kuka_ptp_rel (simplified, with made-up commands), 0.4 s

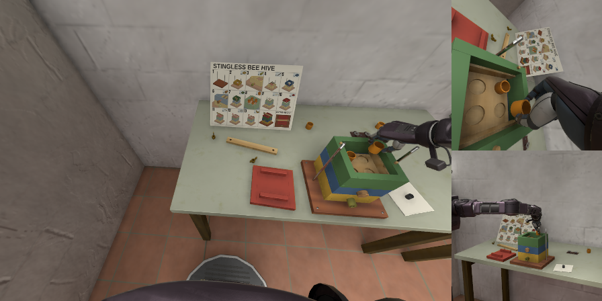R joints 106 81 -119 84 114 -40 -60, 502 -443 220, 22 -22 -95, 71 71 1, 14, tips 13 21 104, 12 59 106, 5 37 54, -9 36 48, -18 35 44. Torso joints 751. Base. Camera 125 2 644, 60 5 -80, 8 -100 0

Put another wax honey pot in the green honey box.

PTP_REL {A1 -4.69, A2 -0.96, A3 -0.15, A4 -1.30, A5 3.07, A6 4.28, A7 -3.50}
GRIP(0.3)
SET_thumb({thumb_x -1.9, thumb_y 0.2, thumb_z -0.2})
SET_index({index_x 1.0, index_y -0.4, index_z -0.6})
